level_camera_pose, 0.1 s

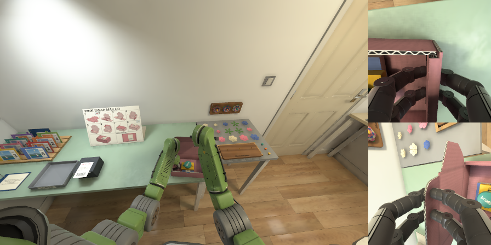R 87 558 496, 4 78 63, -5 63 -78, 0, tips 18 -7 147, 18 7 146, -18 7 146, -18 -7 146. L -78 783 443, -4 100 8, -100 -5 6, 3, tips 18 9 146, 18 -10 144, -18 -10 145, -18 9 146. Base. Camera 800, 0 65 76, 100 0 0
R522639374504578563495563422000t500500500i500500500m500500500r500500500 L481696361496600508400495506003t500500500i500500500m500500500r500500500 B500500500

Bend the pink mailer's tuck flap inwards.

R522641374505565576496576436000t500521488i500471484m500474485r500526484 L480699360495600507400495506001t500479489i500524488m500527485r500473485
